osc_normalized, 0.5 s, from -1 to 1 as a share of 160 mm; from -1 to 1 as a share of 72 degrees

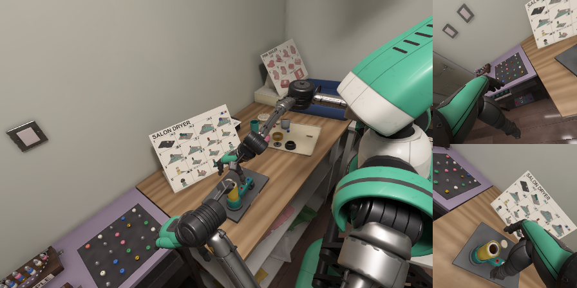R 513 91 176, 1 -1 -100, 99 -13 1, 94, tips 15 -7 124, 23 100 126, 6 103 125, -10 40 66, -21 39 60. L 445 430 277, 0 0 -100, -100 0 0, 96, tips 15 12 123, 21 -106 124, 4 -106 125, -13 -107 122, -28 -104 102. Base. Camera 164 602 799, 49 -64 -59, -84 -52 -15

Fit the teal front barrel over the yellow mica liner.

[0.070, -0.631, -0.001, 0.001, -0.002, 0.021, -0.32, 0.001, 0.051, 0.004, 0.003, -0.056, 0.002, 0.000, -0.068, 0.003, 0.000, 0.000, 0.000, 0.000, 0.000, 0.000, 0.000, 0.000, 0.000, 0.000, 0.000, 0.000, -1.00, 0.000, 0.000, 0.000, 0.000, 0.000, 0.000, 0.000, 0.000, 0.000, 0.000, 0.000, 0.000, 0.000, 0.000, 0.000, 0.000, 0.000, 0.000]
